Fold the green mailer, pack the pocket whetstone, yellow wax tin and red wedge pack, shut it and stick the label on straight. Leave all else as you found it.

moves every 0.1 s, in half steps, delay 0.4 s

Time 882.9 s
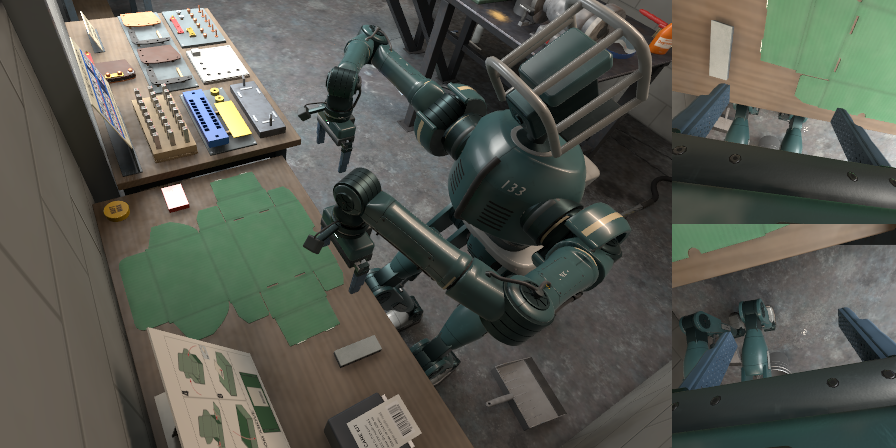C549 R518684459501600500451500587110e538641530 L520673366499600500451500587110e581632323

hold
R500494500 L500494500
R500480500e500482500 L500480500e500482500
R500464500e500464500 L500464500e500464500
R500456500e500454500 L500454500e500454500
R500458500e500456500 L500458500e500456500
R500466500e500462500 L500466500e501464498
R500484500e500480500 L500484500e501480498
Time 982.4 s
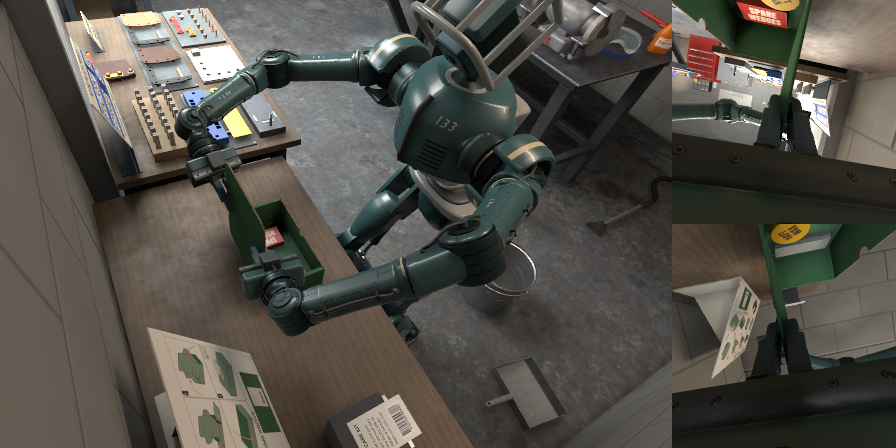C549 R465678401555542428579500561008e475653504 L478677375465542584408500462009e564621340

R523506508482496531500 L519504515483502529500
R523506508482496531500 L519506515483502529500
R521508507482496531500 L519508515483502529500
R521510507482498531500 L519508515483502529500
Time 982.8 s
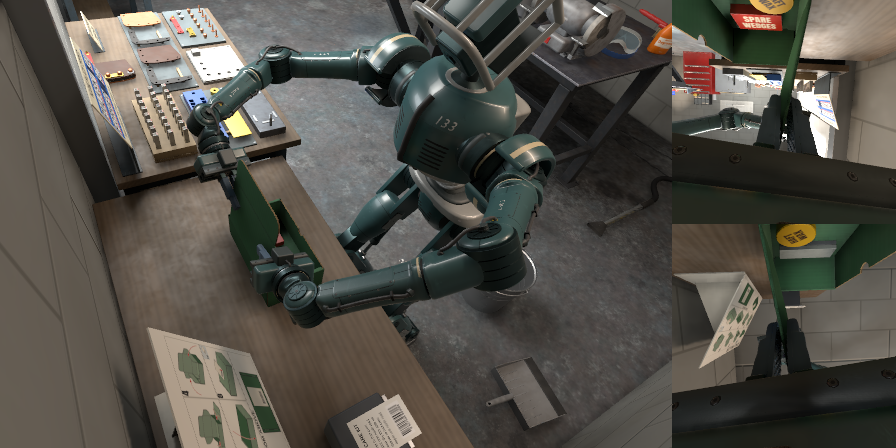C549 R468678402549544425578515560008e476653511 L481678377459543580409484462008e569618337

R521512507484498532500 L519510515482502531500
R521512507485496530500 L517512514483504529500
R521514507485496530500e510506527 L517514514483504529500
R521516507485498530500e512506528 L515514513481502528500e529524486
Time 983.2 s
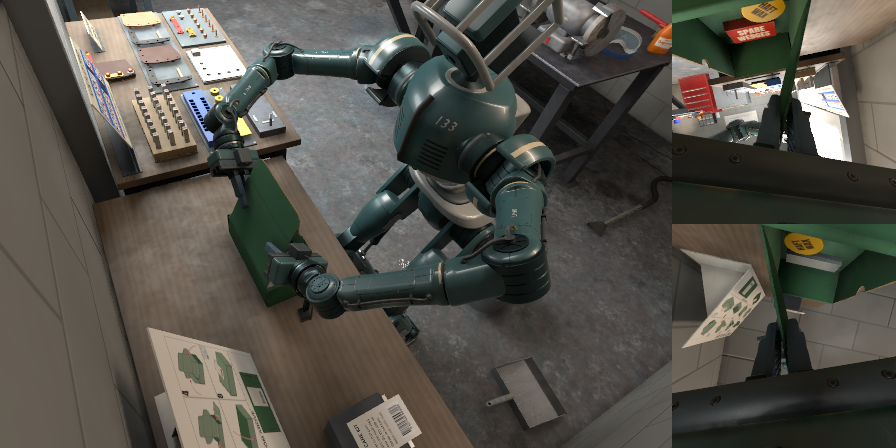C549 R472680405540544419573539557008e477655519 L485679379450543575415461465009e578618333

R519516506485496530500e512512523 L515516513481502528500e525524489
R518518505486496529512e511514520 L514516512484502528500e522526490
R512512503491496520500 L508512509490502517500e513518494
Le504508498
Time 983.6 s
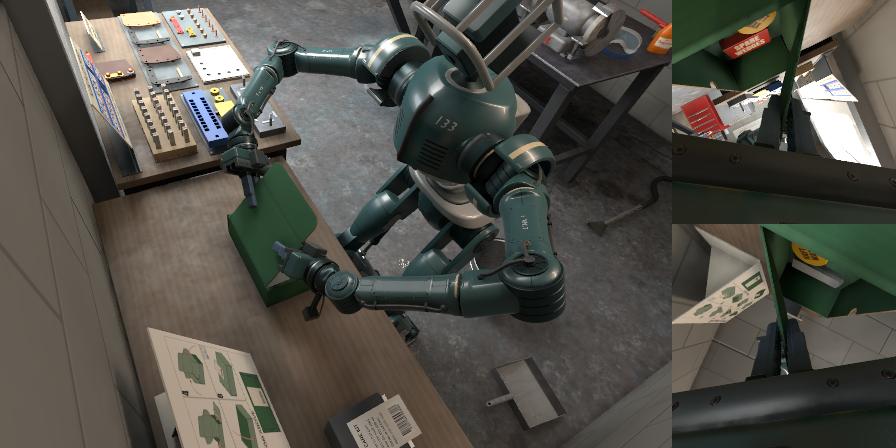C549 R476682407530541414562560550009e480657527 L489682381441541570426439472009e585623329

R500500500
R499498506
R492488530
R483476557
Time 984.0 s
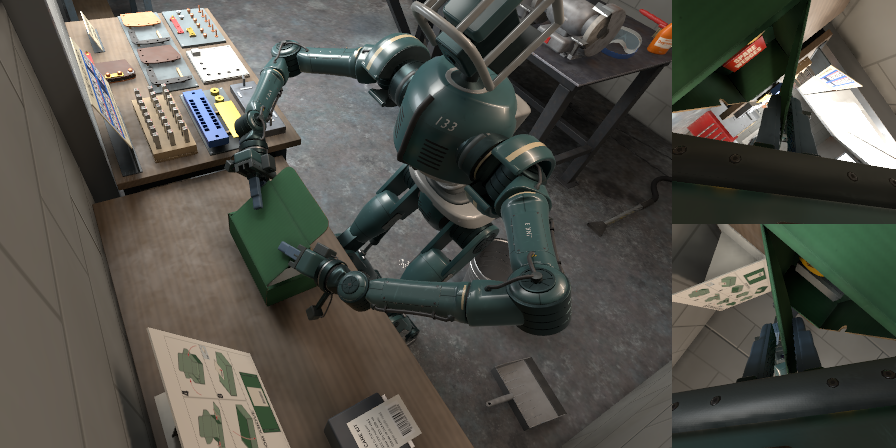C549 R479685408524537410548576544021e482660531 L491685383434536566438424479008e590628326

R480468571
R481466570501502498500
R486466557507508495500
R489468540516514493504
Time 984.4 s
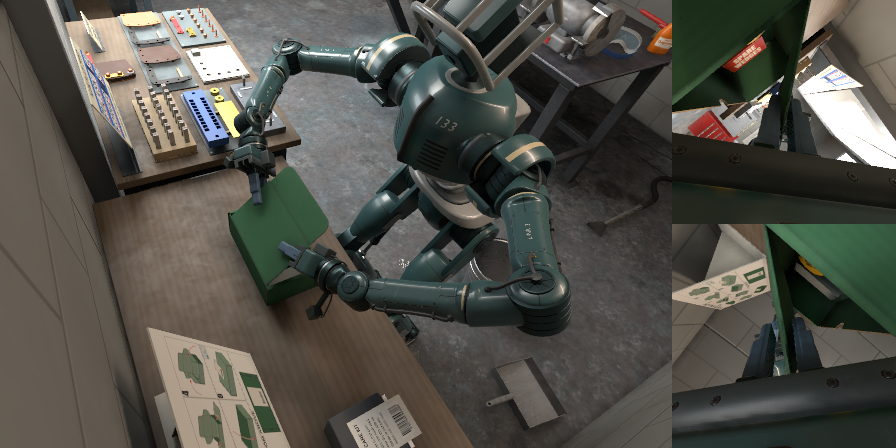C549 R478684412524537410548576544021e483659533 L491685383434536566438424479009e590629326

R491470527522518490500
R490470522525522489503
R492470518525524489500
R494470515526526487503
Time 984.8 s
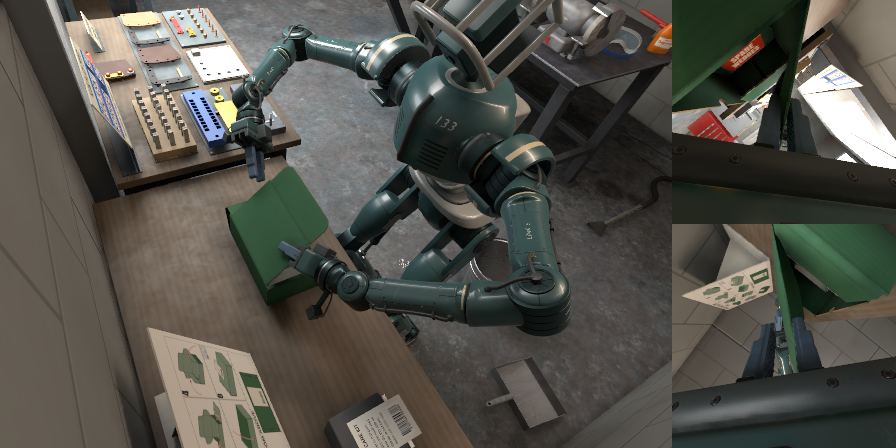C549 R474676425521540411551573545021e489654544 L491685383434536566438424479008e590629326

R496470511528526488500
R499472506528524488500
R504474498528522488500
R510478487528520488508e474468457
